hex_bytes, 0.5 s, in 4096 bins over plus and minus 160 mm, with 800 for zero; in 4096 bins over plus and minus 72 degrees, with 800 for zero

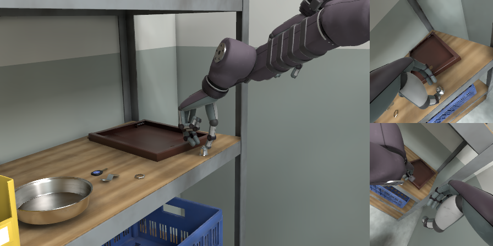R 255 136 1020, 0 100 0, -84 0 54, 29, tips 15 20 139, 21 64 140, 4 64 140, -12 66 136, -27 68 121. L 35 305 979, 0 100 0, 75 0 -66, 29, tips 15 -20 139, 24 -63 141, 7 -64 140, -9 -32 70, -22 -32 62. Camera 341, -1 25 97, 100 2 0

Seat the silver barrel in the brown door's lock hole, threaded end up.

801804802800800800BCD8008008008008008008008008008008008008008008006F358C7D7800800810BCA800800800800800800800800800800800800800800800
